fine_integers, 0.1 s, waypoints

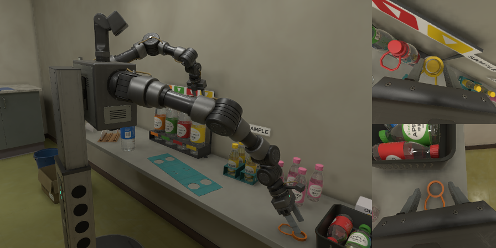R 490 -772 50, 24 -55 -80, -92 -39 0, 69. L 655 45 385, 45 22 -86, 44 -90 0, 49. Base. Camera -311 -1148 629, 57 78 -27, 81 -58 4
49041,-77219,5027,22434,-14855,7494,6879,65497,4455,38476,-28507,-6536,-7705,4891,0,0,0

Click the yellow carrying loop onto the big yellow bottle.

49232,-77748,2784,22533,-14760,7529,6879,65586,4372,36413,-28505,-6530,-7700,3874,1,0,2
